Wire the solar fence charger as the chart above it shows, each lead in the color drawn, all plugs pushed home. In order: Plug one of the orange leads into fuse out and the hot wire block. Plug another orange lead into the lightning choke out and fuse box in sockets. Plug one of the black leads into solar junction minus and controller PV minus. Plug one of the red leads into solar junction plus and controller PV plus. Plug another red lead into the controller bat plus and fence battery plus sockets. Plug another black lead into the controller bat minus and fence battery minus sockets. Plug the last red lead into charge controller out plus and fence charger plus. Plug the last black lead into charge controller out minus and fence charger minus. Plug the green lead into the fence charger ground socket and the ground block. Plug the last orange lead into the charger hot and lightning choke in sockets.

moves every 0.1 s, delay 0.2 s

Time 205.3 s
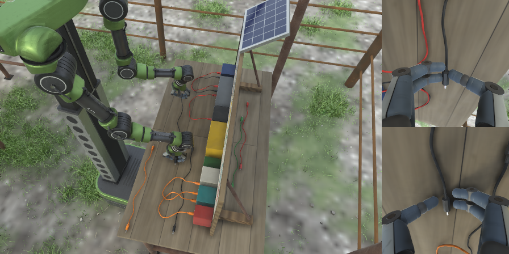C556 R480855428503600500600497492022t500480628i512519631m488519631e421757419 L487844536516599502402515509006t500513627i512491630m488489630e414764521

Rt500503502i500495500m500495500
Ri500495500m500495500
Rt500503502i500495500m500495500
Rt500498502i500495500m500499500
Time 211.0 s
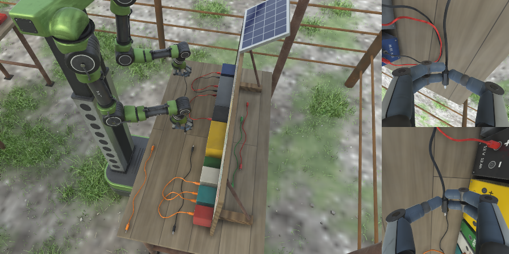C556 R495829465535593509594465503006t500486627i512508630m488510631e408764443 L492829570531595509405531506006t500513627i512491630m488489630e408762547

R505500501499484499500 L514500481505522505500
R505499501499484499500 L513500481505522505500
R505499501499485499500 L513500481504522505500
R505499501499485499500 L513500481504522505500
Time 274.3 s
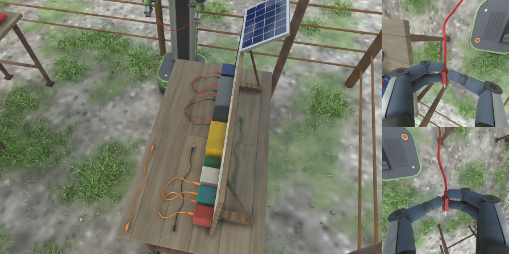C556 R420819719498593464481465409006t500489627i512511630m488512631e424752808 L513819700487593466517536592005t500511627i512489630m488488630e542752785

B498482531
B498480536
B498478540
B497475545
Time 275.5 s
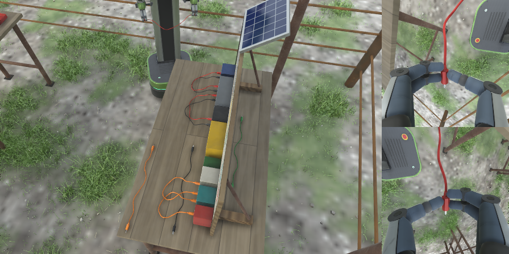C556 R412819702514593467523465409006t500489627i512511630m488512631e379752786 L504819727504593464475536590005t500511627i512489630m488488630e496752815

B497456577
B497455579
B497454582
B497453584
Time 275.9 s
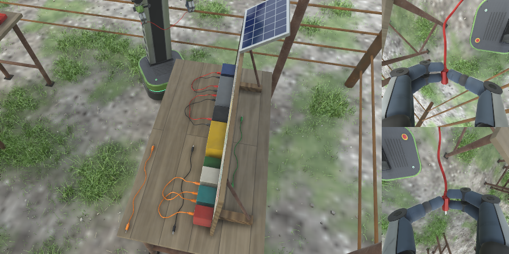C556 R412819694520593471541464416006t500489627i512511630m488512631e360752767 L497819737511593465457536583005t500511627i512489630m488488630e468752822

B496452585
B496452586
B497451587
B497450587
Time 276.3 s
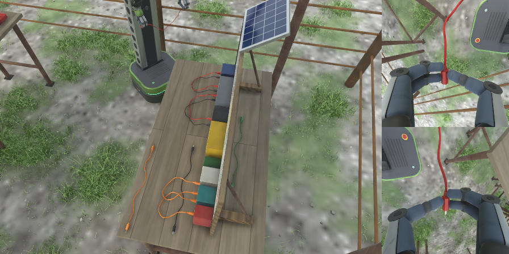C556 R414819683528593478563464431006t500489627i512511630m488512631e345752742 L483819749520593470435536567005t500511627i512489630m488488630e435752822

B497450587
B497451587
B497451587
B497452587
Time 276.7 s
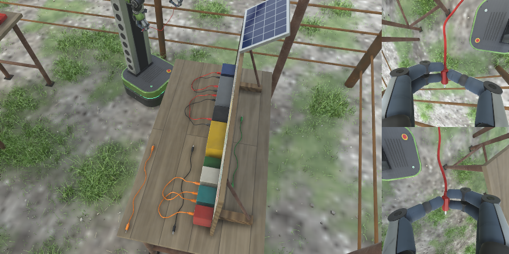C556 R417819675532593485577464447006t500489627i512511630m488512631e337752713 L469819754527593475422536551005t500511627i512489630m488488630e403752813

B497452586
B497453584
B497454582
B497455580
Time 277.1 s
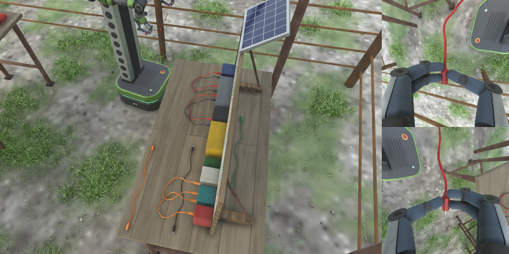C556 R425819666535593494589464471006t500489627i512511630m488512631e336752683 L452819757533593484410536526005t500511627i512489630m488488630e374752797

B497456578
B497458575
B497459572
B496461569
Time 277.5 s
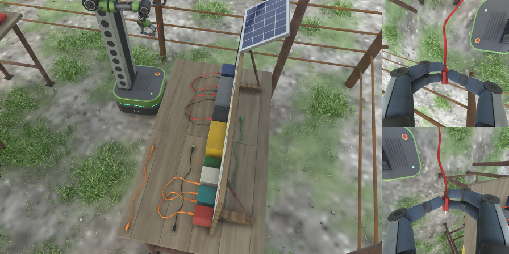C556 R431819661536593502593464490006t500489627i512511630m488512631e342752656 L440819756535593491407536507005t500511627i512489630m488488630e353752776

B496463566
B497465563
B498467559
B497469555
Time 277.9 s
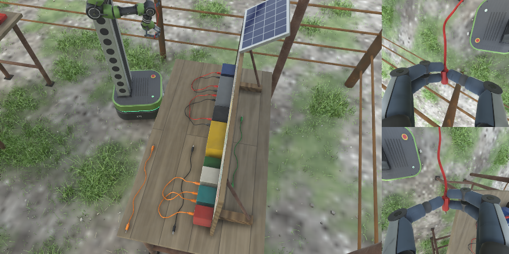C556 R438819657535593509593464509006t500489627i512511630m488512631e352752635 L428819752536593498407536489005t500511627i512489630m488488630e339752755

B497472551
B497474546
B498477541
B498479537
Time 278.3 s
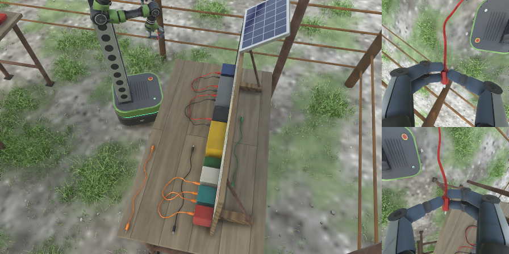C556 R445819656533593514591465523006t500489627i512511630m488512631e363752621 L420819748536593504410536475005t500511627i512489630m488488630e331752737

B498482532
B498485527
B498488522
B499490517
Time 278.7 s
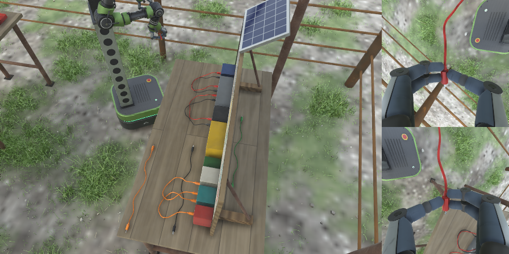C556 R449819655531593517588465532006t500489627i512511630m488512631e371752612 L415819744535593508413536466005t500511627i512489630m488488630e327752725

B499493512
B500497506
hold
hold
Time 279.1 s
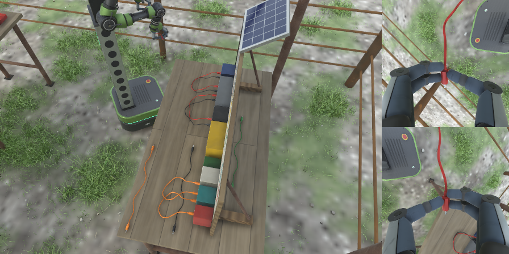C556 R450819655531593519587465535006t500489627i512511630m488512631e374752609 L413819743535593509414536463005t500511627i512489630m488488630e326752720

hold
hold
hold
hold
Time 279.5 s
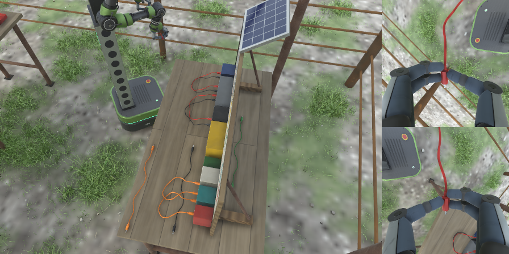C556 R450819656531593518587465535006t500489627i512511630m488512631e374752609 L413819743535593509414536463005t500511627i512489630m488488630e326752720

hold
B500497499
B500492496
B500486493
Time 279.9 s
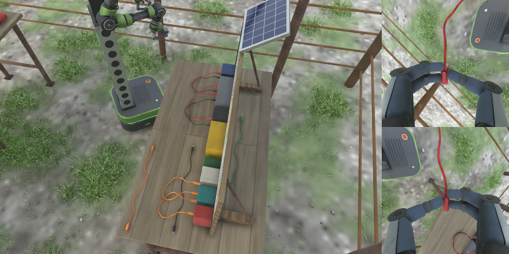C556 R450819655531593518587465535006t500489627i512511630m488512631e374752609 L413819743535593509414536463005t500511627i512489630m488488630e327752720

B500480490
B500474487
B500468484
B500463481
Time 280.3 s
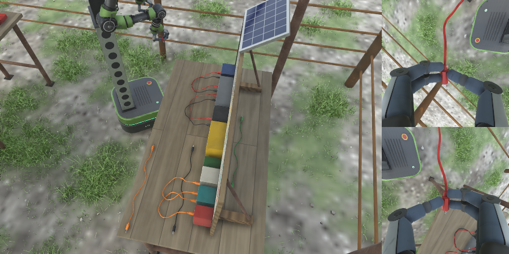C556 R453819646531593517588465533006t500489627i512511630m488512631e375752602 L418820735535593507413536465005t500511627i512489630m488488630e331752714

B500458478
B500453476
B500448474
B499445471
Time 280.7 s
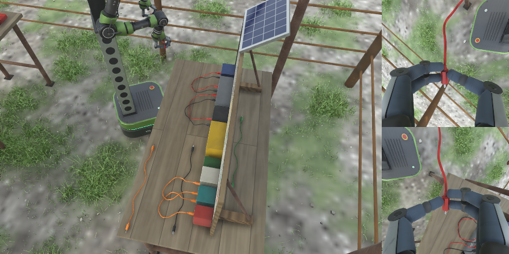C556 R457819625532593515590465527006t500489627i512511630m488512631e377752585 L428820715536593505411536471005t500511627i512489630m488488630e340752700

B499441469
B499438468
B499435467
B499433466
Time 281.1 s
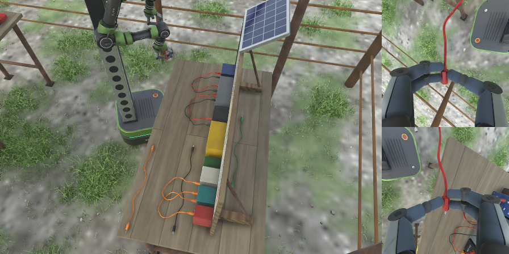C556 R462819594534593512592465519006t500489627i512511630m488512631e378752562 L441820687536593502409536479005t500511627i512489630m488488630e352752679

B499431465
B499430464
B499430464
B499430464
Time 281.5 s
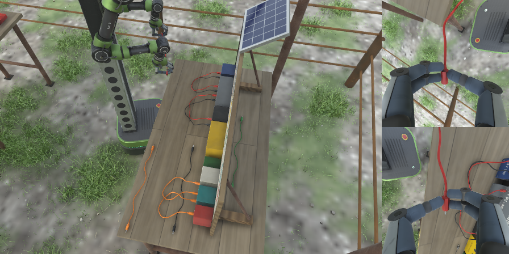C556 R463819557535593509593465509006t500489627i512511630m488512631e377752534 L453819652536593498407536488005t500511627i512489630m488488630e363752654

B498430464
B498431464
B499433465
B499435467
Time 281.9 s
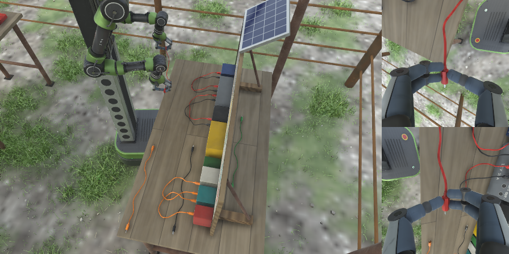C556 R461819520535593505594465499006t500489627i512511630m488512631e372752507 L460819615536593495407536499005t500511627i512489630m488488630e372752627

B499437468
B499440470
B500444471
B500448473
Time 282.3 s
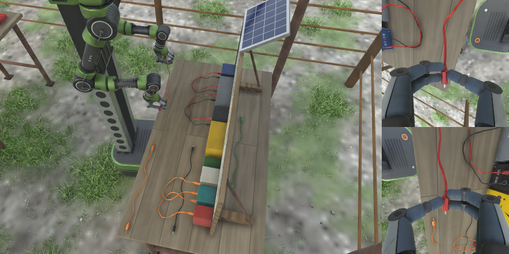C556 R455819486536593502593465490006t500489627i512511630m488512631e366752482 L464819581535593491407536508005t500511627i512489630m488488630e377752602

B500453476
B500458478
B500462480
B500467483
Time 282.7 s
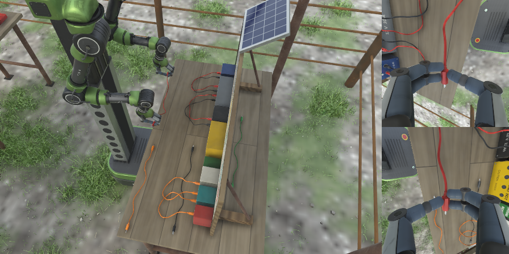C556 R449819461536593499592465483006t500489627i512511630m488512631e359752464 L464819555534593489408536515005t500511627i512489630m488488630e379752583

B500473487
B500480490
B500485492
B500491495
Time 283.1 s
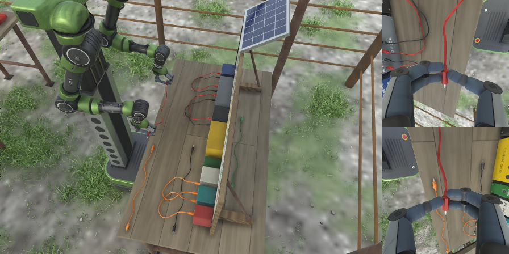C556 R444819447536593498591465479006t500489627i512511630m488512631e355752454 L464819540534593487408536519005t500511627i512489630m488488630e380752572

hold
hold
hold
hold
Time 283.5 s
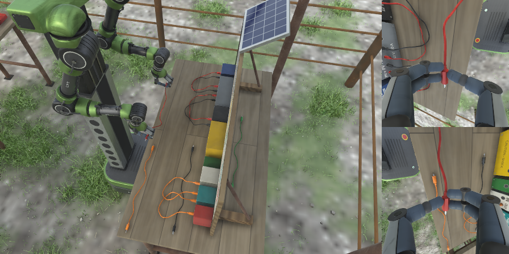C556 R443819445536593497591465478006t500489627i512511630m488512631e354752452 L464819538534593487409536519005t500511627i512489630m488488630e380752569

hold
hold
R509503498499493499500 L510502496503507499500
R519505497498486499500 L520504493505515499500
